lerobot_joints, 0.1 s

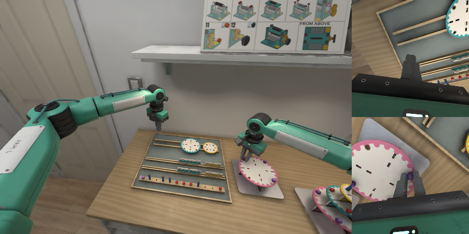R joints 81 44 -87 93 83 -87 94, 628 -253 82, 0 -1 -100, 71 71 -1, 14. L joints 92 31 -93 76 92 -88 17, 704 196 149, -1 -1 -100, -46 -89 1, 0. Torso joints 661. Base. Camera 145 13 612, 82 13 -55, 15 -99 0
{"right_j1.pos": 80.9, "right_j2.pos": 44.5, "right_j3.pos": -87.0, "right_j4.pos": 93.3, "right_j5.pos": 83.1, "right_j6.pos": -87.2, "right_j7.pos": 93.9, "right_grip.pos": 13, "left_j1.pos": 91.9, "left_j2.pos": 31.5, "left_j3.pos": -93.4, "left_j4.pos": 75.9, "left_j5.pos": 92.5, "left_j6.pos": -87.9, "left_j7.pos": 16.8, "left_grip.pos": 0, "t1.pos": 661.3, "forward.pos": 0.0, "left.pos": 0.0, "turn_left.pos": 0.0}

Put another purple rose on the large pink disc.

{"right_j1.pos": 80.6, "right_j2.pos": 44.4, "right_j3.pos": -87.1, "right_j4.pos": 93.2, "right_j5.pos": 82.9, "right_j6.pos": -87.0, "right_j7.pos": 93.9, "right_grip.pos": 8, "left_j1.pos": 91.9, "left_j2.pos": 31.5, "left_j3.pos": -93.4, "left_j4.pos": 75.9, "left_j5.pos": 92.5, "left_j6.pos": -87.9, "left_j7.pos": 16.8, "left_grip.pos": 0, "t1.pos": 661.2, "forward.pos": 0.1, "left.pos": 0.1, "turn_left.pos": 0.0}
